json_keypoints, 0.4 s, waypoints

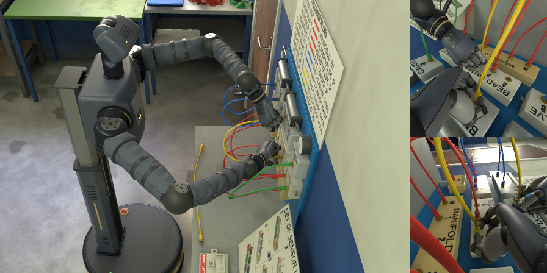R 664 -92 1048, 77 26 -59, -5 94 34, 3, tips 18 33 107, 18 58 107, 6 45 63, -10 43 55, -22 42 50. L 659 -8 1161, 76 35 -55, 0 85 53, 2, tips 20 -34 107, 18 -58 108, 6 -45 62, -10 -43 56, -22 -42 51. Base. Camera 408 -1213 2197, -2 73 -68, 100 4 1
{"right": {"points": [571.5, -122.9, 1118.8, 664.1, -102.5, 1044.4, 662.9, -81.2, 1052.2], "thumb": [18.1, 33.4, 107.1], "index": [18.4, 57.5, 107.5], "middle": [6.4, 44.7, 62.7], "ring": [-10.1, 43.5, 55.4], "little": [-22.2, 42.4, 50.3]}, "left": {"points": [567.5, -49.5, 1226.1, 659.0, 1.4, 1166.4, 659.1, -17.4, 1154.6], "thumb": [20.0, -34.4, 106.6], "index": [18.3, -58.1, 107.7], "middle": [6.4, -45.1, 62.5], "ring": [-10.0, -43.2, 56.1], "little": [-21.8, -41.5, 51.0]}, "base": [0.0, 0.0, 0.000]}

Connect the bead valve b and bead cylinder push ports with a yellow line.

{"right": {"points": [579.0, -122.7, 1118.5, 671.7, -101.1, 1044.7, 670.6, -82.4, 1051.5], "thumb": [18.0, 32.9, 106.9], "index": [18.3, 57.5, 107.5], "middle": [6.3, 44.7, 62.8], "ring": [-10.7, 43.3, 55.6], "little": [-21.9, 42.4, 50.4]}, "left": {"points": [575.6, -47.5, 1226.5, 667.1, 2.9, 1166.5, 667.2, -14.0, 1155.9], "thumb": [20.2, -34.3, 106.6], "index": [18.3, -58.1, 107.6], "middle": [6.4, -45.1, 62.6], "ring": [-10.7, -43.7, 55.3], "little": [-21.3, -41.5, 51.0]}, "base": [0.1, 0.0, 0.000]}
